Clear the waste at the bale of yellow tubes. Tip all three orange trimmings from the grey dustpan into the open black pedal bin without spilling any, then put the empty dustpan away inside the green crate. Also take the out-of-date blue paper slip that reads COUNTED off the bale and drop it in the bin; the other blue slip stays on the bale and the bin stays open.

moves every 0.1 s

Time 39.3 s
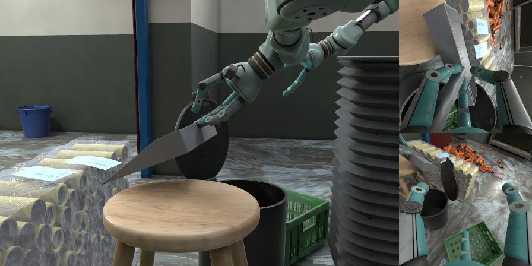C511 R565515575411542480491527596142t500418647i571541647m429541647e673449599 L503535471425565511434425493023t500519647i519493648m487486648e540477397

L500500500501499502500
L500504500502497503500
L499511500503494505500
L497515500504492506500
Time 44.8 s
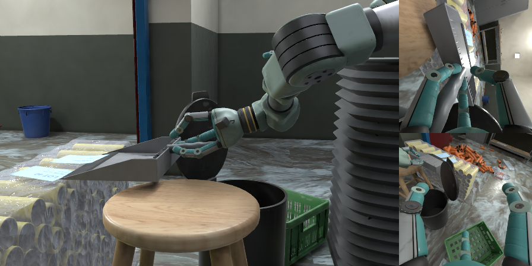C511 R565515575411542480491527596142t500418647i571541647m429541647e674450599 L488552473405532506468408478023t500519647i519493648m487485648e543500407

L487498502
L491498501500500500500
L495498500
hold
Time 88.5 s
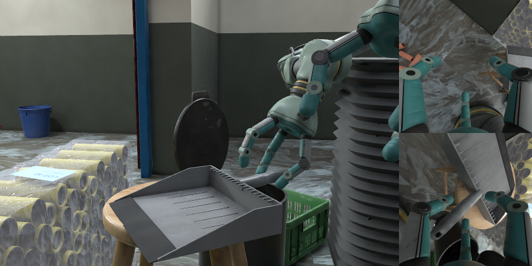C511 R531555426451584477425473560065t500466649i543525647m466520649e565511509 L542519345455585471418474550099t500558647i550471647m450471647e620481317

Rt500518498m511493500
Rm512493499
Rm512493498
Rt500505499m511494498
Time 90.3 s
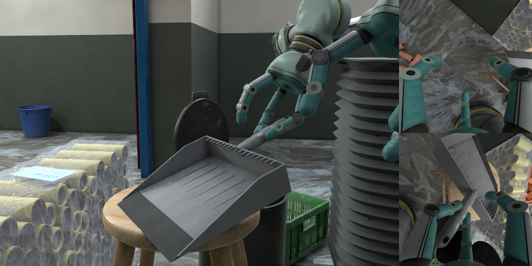C511 R529533425453585478424474560042t500485645i543525647m483513649e560495507 L542519345455585471418474550099t500558647i550471647m450471647e620481317

R496445498
R495448497501500498500
R494453497
R492460497501500498500
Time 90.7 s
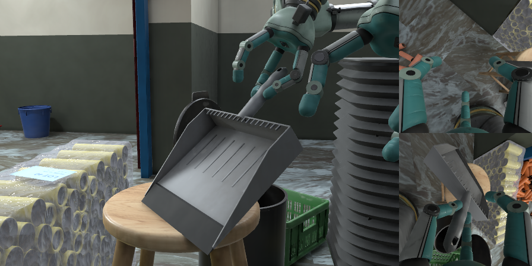C511 R527515424455587479424475559041t500485645i543525647m484514649e557480505 L542519345455585471418474550099t500558647i550471647m450471647e620481317

R491466496
R490472495500500499500
R489476495500500499500
R488481495
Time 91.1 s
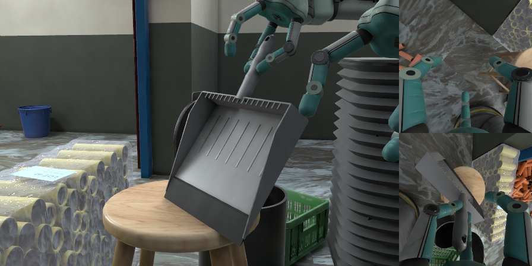C511 R524505423456588479423476559041t500485645i543525647m484514649e558472502 L542519345456585471418474550099t500558647i550471647m450471647e620481317

R488485495500500499500
R490488495
R492489496
R494489497
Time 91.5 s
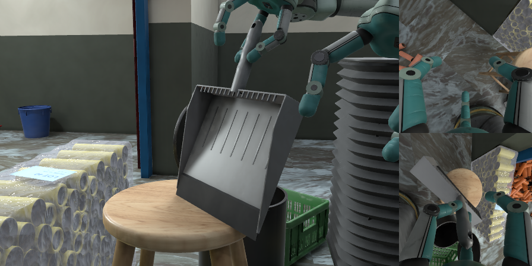C511 R519501421458588480423477559041t500484645i543525647m484514649e558469499 L542519345456585471418474550099t500558647i550471647m450471647e620481317

R496489498e501498490
R497486499
R498484500
R499482500
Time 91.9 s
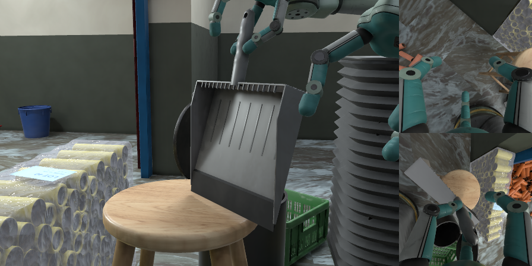C511 R518497420457588480423477559041t500484645i543525647m484514649e559467497 L542519345456585471418474550099t500558647i550471647m450471647e620481317

R501482500
R501485500
R501489501
R501493501
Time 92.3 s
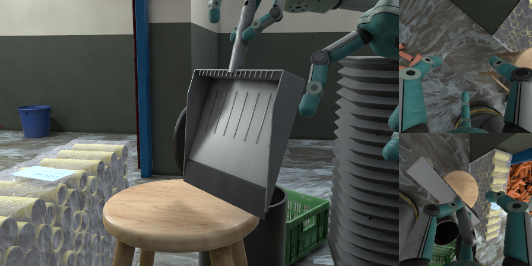C511 R517492420457588479423476559041t500484645i543525647m484514649e559464496 L542519345456585471418474550099t500558647i550471647m450471647e620481317

hold
hold
hold
R504498506501500500500
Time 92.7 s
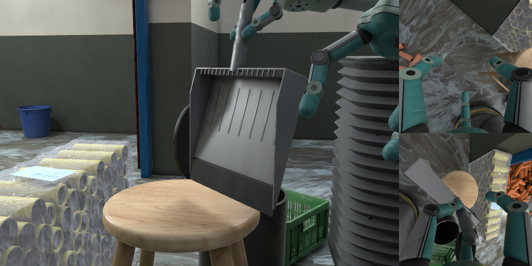C511 R517492420457588480423476559041t500484645i543525647m484514649e559463496 L542519345456585471418474550099t500558647i550471647m450471647e620481317

R506498511
R510497520
R514496527500500499500
R519495536501501499500e497495536
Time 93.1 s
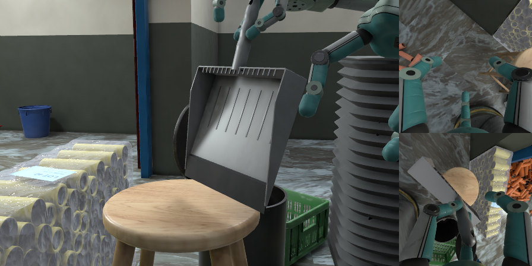C511 R520491425457588480423476559041t500484645i543525647m484514649e558462502 L542519345456585471418474550099t500558647i550471647m450471647e620481317

R523495544e498494543
R527496552502501498500e500492550
R529496558502501498500e503489556
R530496562502502498500
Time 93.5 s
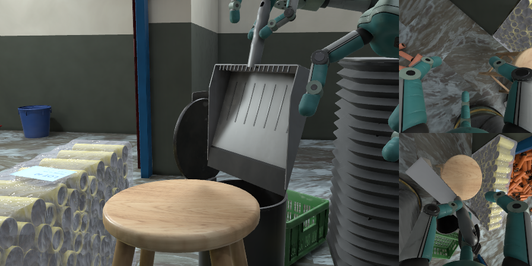C511 R529490442458589482423476560041t500485645i543525647m484514649e558459519 L542519345455585471418474550099t500558647i550471647m450471647e620481317

R530497563502503498500e514475561
R530498563502504497500e521466562
R529499563502505497500e527463561
R529500563502506497500e530469559
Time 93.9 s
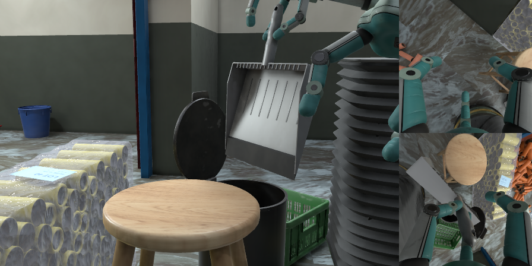C511 R539490464459590486425476562041t500485645i543525647m484514649e564449542 L542519345455585471418474550099t500558647i550471647m450471647e620481317

R528502563501507497500e533476557
R527503563501508497500e536480555
R526503564501509496500e538487553
R526503564502509496500e538496551
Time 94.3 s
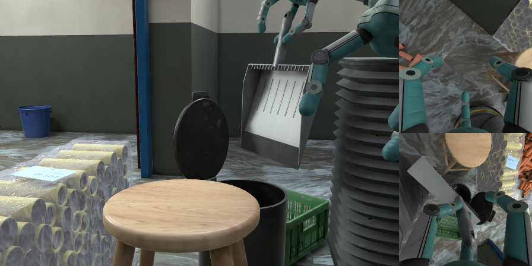C511 R548492487461592490431478569041t500485645i543525647m484514649e577442562 L542519345455585471418474550099t500558647i550471647m450471647e620481317

R526504564502509497500
R525505563501510497500
R524505564501510498500
R522506564501511499500e549516546
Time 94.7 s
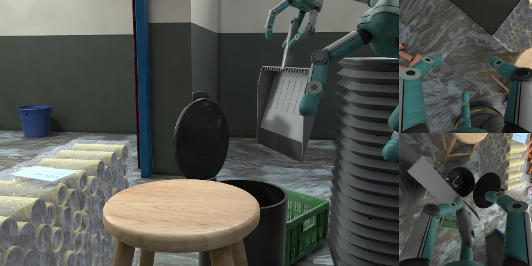C511 R557494510463593496439479576041t500485645i543525647m484514649e593444581 L542519345455585471418474550099t500558647i550471647m450471647e620481317

R520508564501512499500
R517510565501513500500
R515511565501513500500
R514512566501513501500
